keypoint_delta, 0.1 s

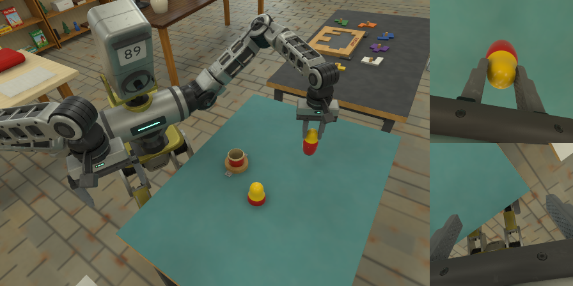R -274 474 367, 0 100 0, -88 0 -47, 110. L 249 594 630, 1 100 0, -98 1 22, 34. Base. Camera 730, -7 69 72, 99 10 0

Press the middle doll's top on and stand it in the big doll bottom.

R500500500 L450496502507500492489500503 B500500500
